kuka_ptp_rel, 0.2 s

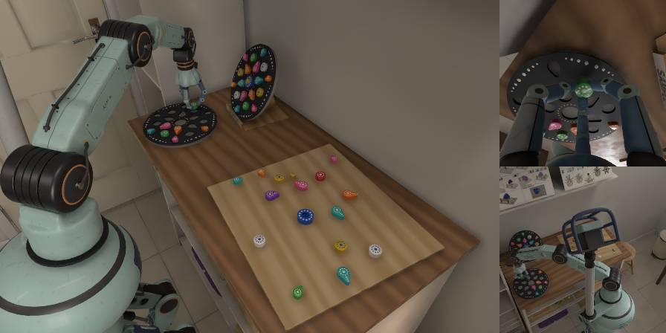R joints -45 58 51 -7 64 119, 455 481 46, 0 0 -100, 32 -95 0, 24, tips 0 -19 146, 19 11 146, -16 10 146. Torso joints 258. Base. Camera 66 -633 721, 37 66 -66, 85 -52 -5

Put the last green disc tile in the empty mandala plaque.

PTP_REL {A1 0.01, A2 0.27, A3 0.30, A4 0.19, A5 -0.41, A6 -0.02}
GRIP(8.8)
SET_thumb({thumb_x 0.0, thumb_y -1.3, thumb_z 0.3})
SET_middle({middle_x -1.1, middle_y 0.8, middle_z 0.6})
